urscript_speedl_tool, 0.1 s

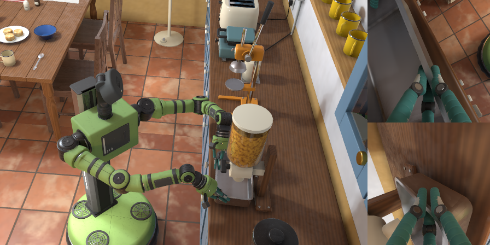R 270 1437 1047, 79 61 -8, -58 69 -44, 7. L 244 1439 1231, -7 81 -58, -99 -1 12, 7. Camera 1501, 4 69 73, 100 -6 0

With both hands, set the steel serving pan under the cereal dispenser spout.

speedl(in_tool([0.060, 0.051, 0.039, 0.00, 0.00, 0.00]), a=5) # right
rq_move(255) # right
speedl(in_tool([0.040, -0.021, 0.077, 0.00, 0.00, 0.00]), a=5) # left
rq_move(255) # left
